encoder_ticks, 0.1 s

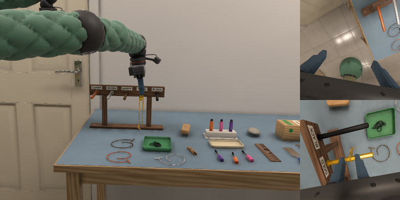R joints 94 7 -106 37 -83 81 -98, 1099 -71 197, 11 -9 -99, -78 -63 -3, 24. L joints 103 42 -90 93 99 -98 52, 834 217 386, 0 0 -100, 0 -100 0, 110. Torso joints 682. Camera 113 -917 469, 76 61 -23, 63 -77 3
3117,2123,846,2474,1099,2965,933,24,3217,2530,1029,3111,3179,932,2638,110,682

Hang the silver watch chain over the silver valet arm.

3124,2129,849,2484,1101,2969,971,24,3217,2530,1029,3111,3179,931,2638,110,682
